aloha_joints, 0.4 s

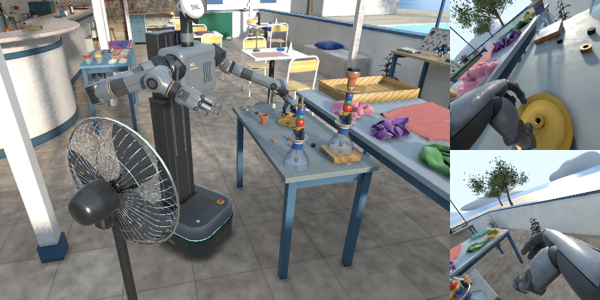R joints -40 70 51 132 95 -45 61, 476 -373 1110, 34 74 -58, 91 -42 -1, 46, tips 17 15 123, 26 78 125, 6 78 124, -13 40 67. L joints -33 61 13 102 68 -39 -4, 390 578 752, 0 -4 -100, -100 -7 0, 24, tips 17 -19 111, 26 -74 112, 6 -44 73, -13 -40 65. Torso joints 621. Base. Camera 1142 -1258 1492, -51 73 -45, 83 56 -1
[-0.582, 1.062, 0.232, 1.776, 1.189, -0.674, -0.075, 0.25, 0.017, -0.019, 0.111, 0.026, -0.074, 0.112, 0.006, -0.044, 0.073, -0.013, -0.040, 0.065, -0.694, 1.227, 0.891, 2.309, 1.664, -0.788, 1.064, 0.48, 0.017, 0.015, 0.123, 0.026, 0.078, 0.125, 0.006, 0.078, 0.124, -0.013, 0.040, 0.067, 0.621, 0.000, 0.000, 0.000]

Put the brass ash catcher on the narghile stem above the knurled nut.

[-0.581, 1.052, 0.212, 1.768, 1.132, -0.652, -0.071, 0.35, 0.017, -0.012, 0.110, 0.027, -0.080, 0.112, 0.006, -0.044, 0.075, -0.013, -0.040, 0.067, -0.694, 1.227, 0.892, 2.309, 1.664, -0.788, 1.064, 0.49, 0.017, 0.015, 0.123, 0.026, 0.078, 0.124, 0.006, 0.078, 0.124, -0.013, 0.041, 0.067, 0.621, 0.000, 0.000, 0.000]
